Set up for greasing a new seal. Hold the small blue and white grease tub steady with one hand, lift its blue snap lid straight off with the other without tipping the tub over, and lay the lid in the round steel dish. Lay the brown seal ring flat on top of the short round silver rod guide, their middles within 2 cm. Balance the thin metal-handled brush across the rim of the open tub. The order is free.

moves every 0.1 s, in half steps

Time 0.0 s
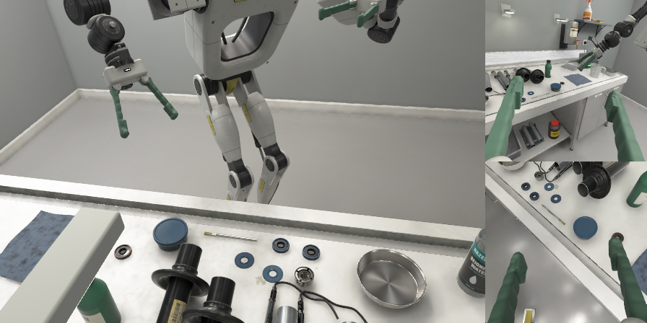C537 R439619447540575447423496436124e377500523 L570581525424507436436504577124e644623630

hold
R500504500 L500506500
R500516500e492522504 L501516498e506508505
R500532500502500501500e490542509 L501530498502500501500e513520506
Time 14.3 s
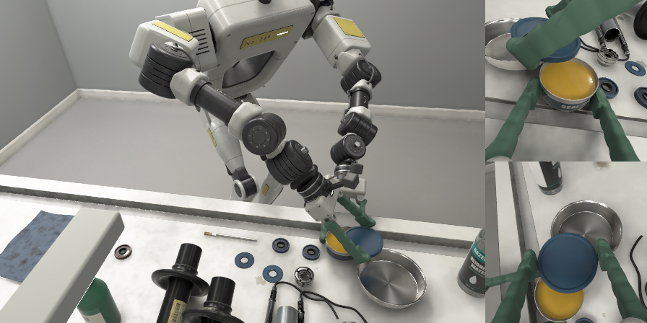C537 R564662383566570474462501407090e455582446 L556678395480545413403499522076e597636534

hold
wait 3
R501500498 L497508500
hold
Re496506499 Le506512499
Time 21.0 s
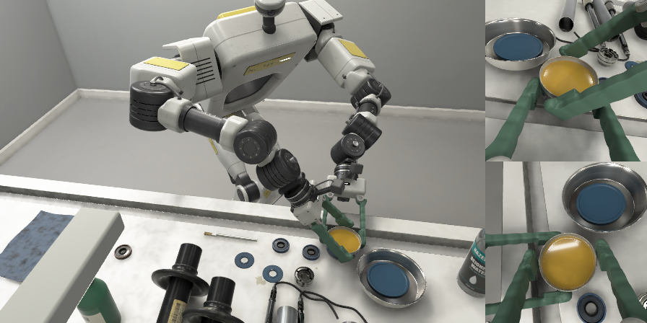C537 R557673392563575483474500404083e443602443 L556678395480545413402499522076e607651530

hold
hold
hold
hold
L501502498500500500500
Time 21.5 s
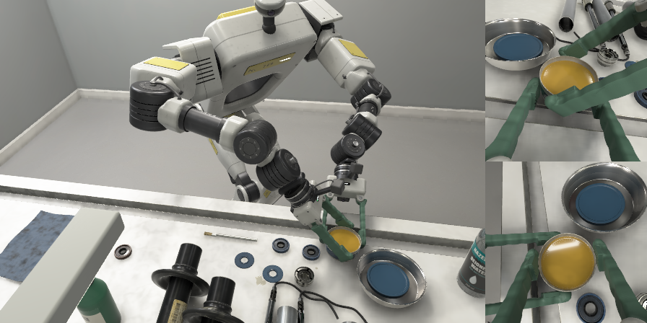C537 R557673392563575483474500404081e443602443 L556678395480545413402499522076e607651530

hold
hold
hold
L500500500500500500500
hold
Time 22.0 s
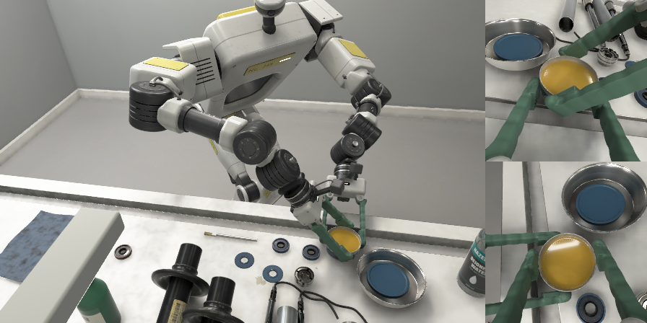C537 R557673392564575483474500403081e443602443 L556678395480545413402500522076e607651530

hold
hold
L500500500500500500520
hold
hold
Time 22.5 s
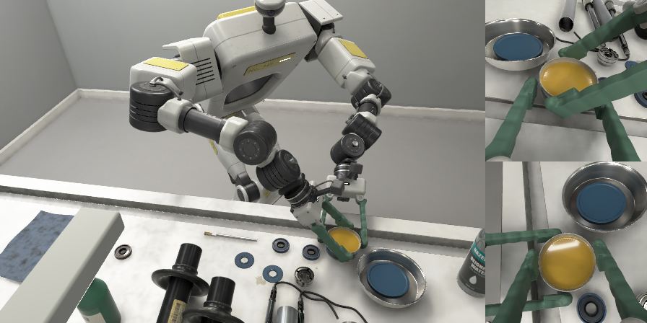C537 R557674392563576483474500403081e443602443 L556678395480545413402500522093e607651530

hold
L500500500
hold
L500498503
L503492515500500503500
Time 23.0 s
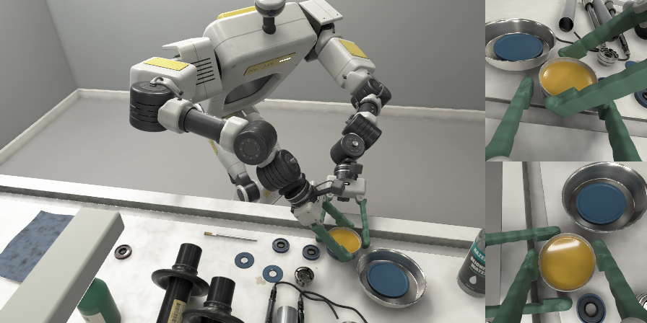C537 R557674392563575483474500403081e443602443 L556678395480545413402500522097e607651530

R500498500 L507486532502502504500
L513476550502502501500
R500496500 L516466562503500500500
R492490501500502500500 L518460578504500498500
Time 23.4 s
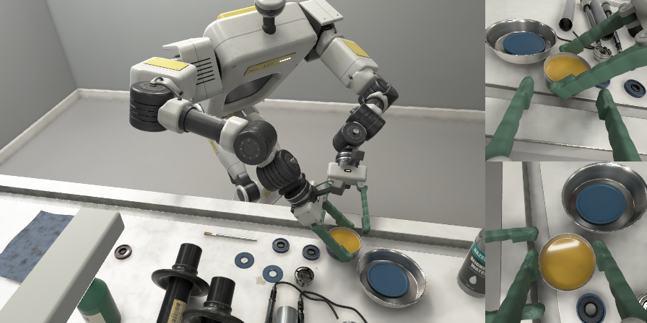C537 R557673392563575483474500403081e443602443 L558673405479546414403498522096e616653535

R482486503500506500500 L523458592505502497500
R468486507500510500500 L524456596504502498500
R454492508499512502500 L523458592506502499500
R438496508500516500500 L518468572
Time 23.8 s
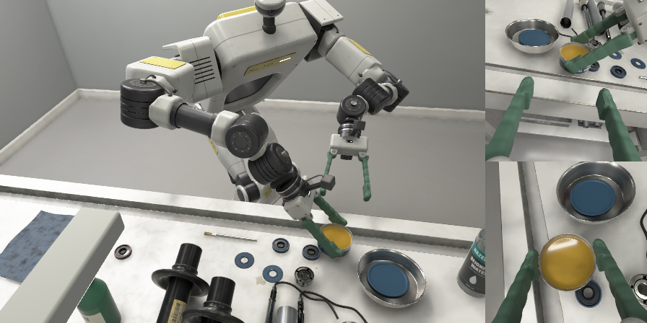C537 R551671393562575478467499405081e436600444 L562664426479548415403499523097e628654542

R427498510500518500500 L513478547504500498500
R423500511502520501500 L505490522
R424500513502520501500e432510519
R426502514502520501500
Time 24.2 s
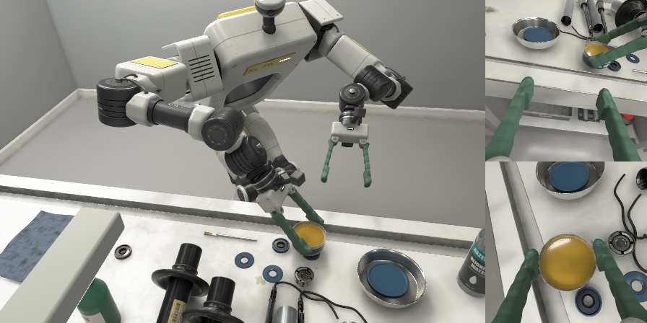C537 R535671395558575469454500411081e421601448 L564661432480550416403499523097e631652544

R426502511500520500500 L500502500
R426500511500520500500
R424498513502520501500
R424500513502520501500
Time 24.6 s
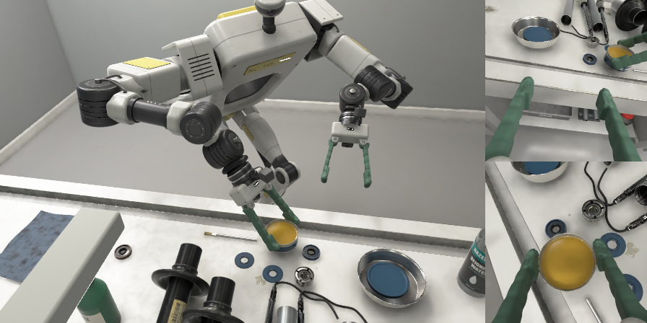C537 R518671398553575461440500420081e408603453 L564661432479550416403499523097e631652544

R424500513500520500500
R424500513500520500500
R424498513502520501500
R426498511502520501500
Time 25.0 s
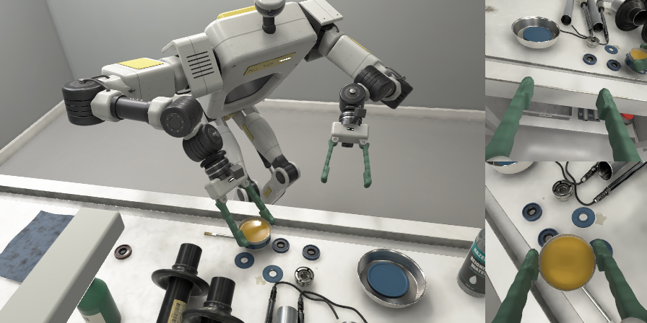C537 R501671400546575453429500430081e396606460 L564661432479550416403499523097e631652544

R424500513500520500500
R424500513500522500500
R424500513502522501500
R424500510502522501500
